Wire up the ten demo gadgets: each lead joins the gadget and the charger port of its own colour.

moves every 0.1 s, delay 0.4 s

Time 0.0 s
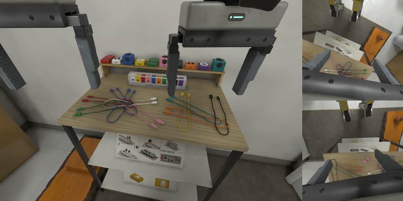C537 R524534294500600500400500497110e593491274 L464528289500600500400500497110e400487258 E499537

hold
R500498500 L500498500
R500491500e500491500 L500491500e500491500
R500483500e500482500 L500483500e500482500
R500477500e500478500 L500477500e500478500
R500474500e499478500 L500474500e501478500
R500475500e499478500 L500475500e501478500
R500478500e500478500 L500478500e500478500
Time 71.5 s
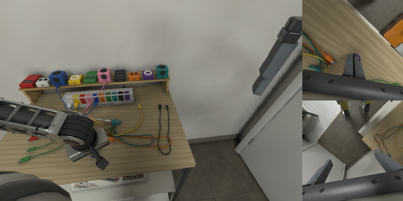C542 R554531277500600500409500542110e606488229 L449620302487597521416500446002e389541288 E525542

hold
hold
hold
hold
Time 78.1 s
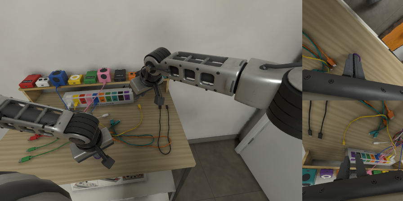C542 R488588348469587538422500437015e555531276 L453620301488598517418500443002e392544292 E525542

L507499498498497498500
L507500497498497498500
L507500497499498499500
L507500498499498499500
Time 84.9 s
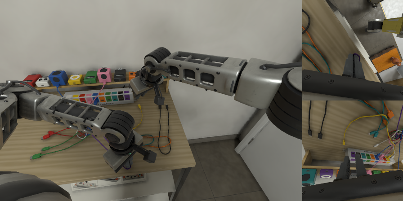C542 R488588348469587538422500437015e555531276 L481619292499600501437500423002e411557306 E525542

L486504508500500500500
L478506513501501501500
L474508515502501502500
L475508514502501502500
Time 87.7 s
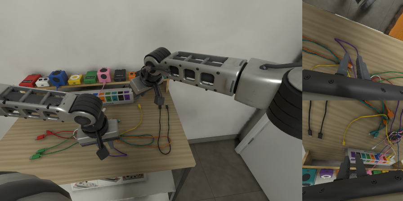C542 R487588348468587538422500437015e555531276 L460611305500599510401501489020e390539290 E525542

L490495507502536499500
L490496507502536499500
L489496507502536498500
L488496508502537498500e493492484
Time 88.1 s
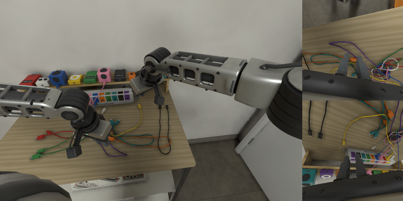C542 R487588348468587538422500437015e555531276 L456609308507599512409502542020e385533282 E525542

L487496508502537498500e495495486
L486496509502536498500
L484497509501536498500
L483498510500537498500
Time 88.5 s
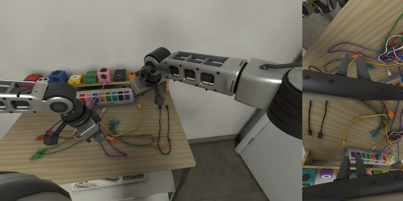C542 R487588348468587538422500437015e555531276 L452607311515598509443502582020e382528275 E525542

L482499511500537497500
L481499512500535497500
L480500512500532498500
L481500511501526499500
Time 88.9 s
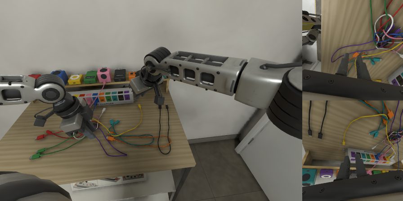C542 R487588348468587538422500437015e555530276 L445605314521598500493501600020e381527272 E525542

L485500509501519499500
L490501506500512500500
hold
L499500501500501500500
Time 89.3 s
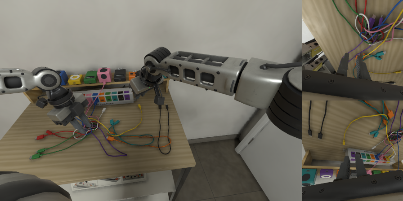C542 R488588348468587539422500437015e555530276 L437605319523597489541501591020e381527273 E525542

hold
L500500500
L503501499
L511503496500501500500
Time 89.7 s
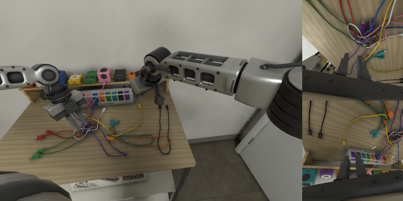C542 R488588348468587538422500437015e555530276 L433605322521597486554500584020e381528274 E525542

L520506493500502500500
L528509490500503500500
L534511488500505500500
L535513487500507500500
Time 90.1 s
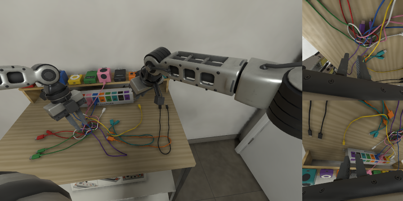C542 R488588348468587538422500437015e555530276 L434605321522597486554500584020e382528275 E525542

L533517488500507500500
L531521488500508500500
L527523490500507500500
L520525492500504500500
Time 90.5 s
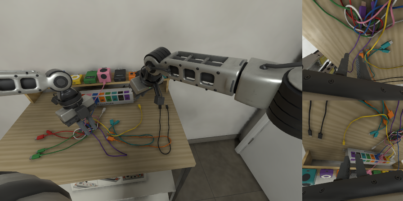C542 R487588348469587538422500437015e555530276 L447609317520597485559500580020e385533282 E525542

L512524495e510508513
L506518497e506506507
L502511500e503504503
hold
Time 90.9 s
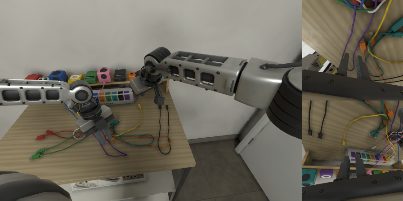C542 R487588348469587538422500437015e555530276 L460619312519597483568500574020e390541291 E525542

hold
hold
hold
L500501500500500500480
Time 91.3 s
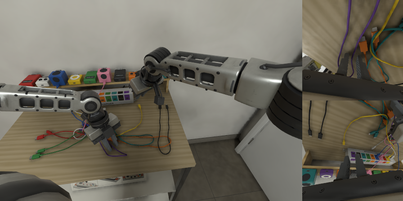C542 R487588348468587539422500437015e555531276 L462626311519597483568500573020e392542293 E525542

hold
hold
hold
hold
hold
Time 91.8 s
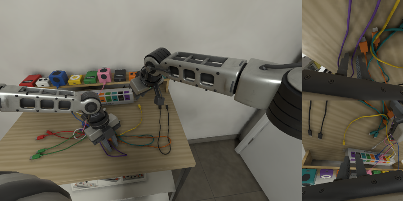C542 R487589348468587539422500437015e555531276 L462626311519597483568500573005e392542293 E525542

hold
L501501497
L502500495
L503500493499501499500
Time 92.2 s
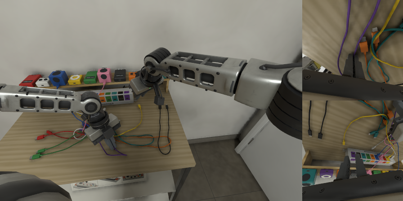C542 R487589348468587539422500437015e555531276 L462626311519597483568500573002e392542293 E525542

L503499494
L502499494
L502499495
L502499495500501500500
L502499495
